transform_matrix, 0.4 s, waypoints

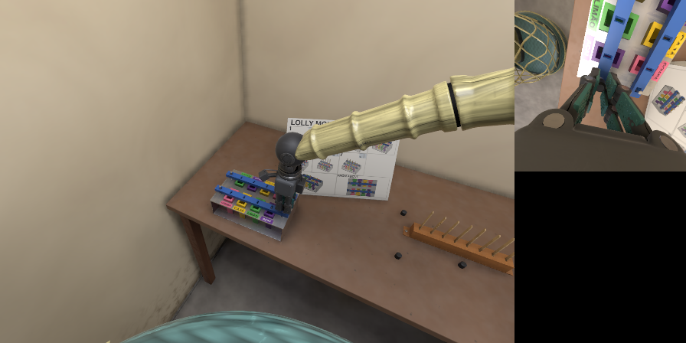R 608 126 147, 0 1 -100, 100 -6 0, 13. Base. Camera 126 30 779, 66 26 -71, 37 -93 0
matrix: 0.057 0.998 0.002 0.608 0.998 -0.057 0.006 0.126 0.006 0.002 -1.000 0.147; gripper: 0.013
base: 0.000 0.000 0.000

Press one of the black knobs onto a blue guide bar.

matrix: 0.057 0.998 0.003 0.608 0.998 -0.057 0.006 0.127 0.006 0.002 -1.000 0.132; gripper: 0.008
